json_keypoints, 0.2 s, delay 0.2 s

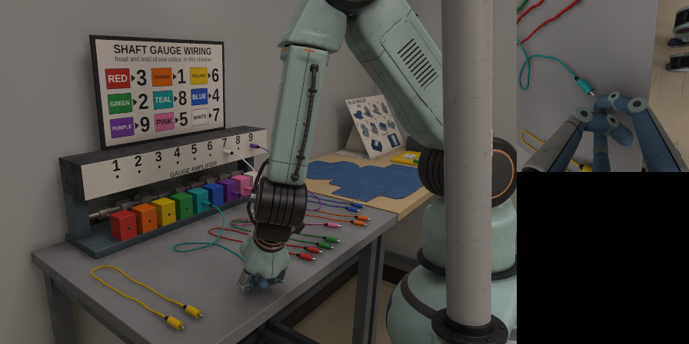R 283 191 863, 42 -28 -86, -72 48 -51, 11, tips 0 28 100, 4 -3 139, -6 -2 140. Base. Camera -174 737 1295, 62 -74 -27, -77 -64 1
{"arm": {"points": [231.8, 224.5, 966.7, 293.5, 183.8, 870.9, 271.6, 198.3, 855.5], "thumb": [0.0, 28.1, 100.1], "index": [4.1, -2.8, 139.5], "middle": [-6.4, -1.7, 140.5]}, "base": [0.0, 0.0, 0.000]}

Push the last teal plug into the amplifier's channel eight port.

{"arm": {"points": [229.2, 226.2, 987.3, 291.4, 185.2, 891.8, 268.5, 200.4, 875.7], "thumb": [0.0, 28.1, 101.1], "index": [-6.9, -3.5, 133.3], "middle": [5.1, -3.3, 133.7]}}
